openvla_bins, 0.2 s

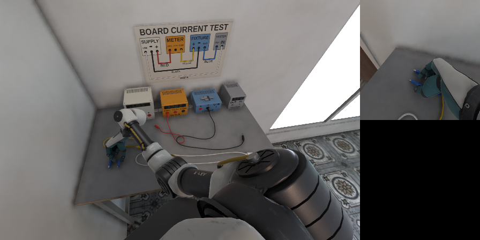R -289 182 712, 3 94 35, -100 5 -4, 12, tips 15 27 125, 15 65 125, 7 44 75, -10 40 66, -21 39 60. Base. Head -40 49. Camera 685, 0 -66 -75

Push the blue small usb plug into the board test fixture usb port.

128 133 132 128 128 128 30 128 128 128 128 128 128 128 128 128 128 128 128 128 128 128 128 128 128 128 128
